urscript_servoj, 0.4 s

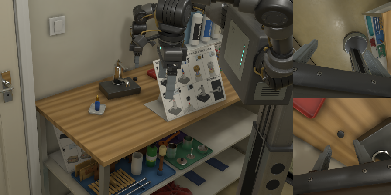R joints 86 71 -116 70 -61 8 -86, 424 -664 927, 0 0 -100, 5 100 0, 52. L joints -26 147 35 90 -84 49 123, 481 411 1372, 0 0 -100, 0 -100 0, 110. Torso joints 856. Base. Camera 693 1381 1890, -14 -86 -50, -99 12 8
servoj([1.5004, 1.2399, -2.0223, 1.2190, -1.0688, 0.1457, -1.4932]) # right
rq_move(134) # right
servoj([-0.4482, 2.5589, 0.6033, 1.5623, -1.4649, 0.8530, 2.1405]) # left
rq_move(0) # left
set_torso([0.856])
set_base([0.000, 0.000, 0.0000])

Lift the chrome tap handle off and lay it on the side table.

servoj([1.6788, 1.2677, -1.9035, 1.4181, -1.3547, 0.0683, -0.8581]) # right
servoj([-0.4515, 2.5590, 0.6025, 1.5593, -1.4633, 0.8523, 2.1391]) # left
set_base([0.000, 0.000, -0.0001])
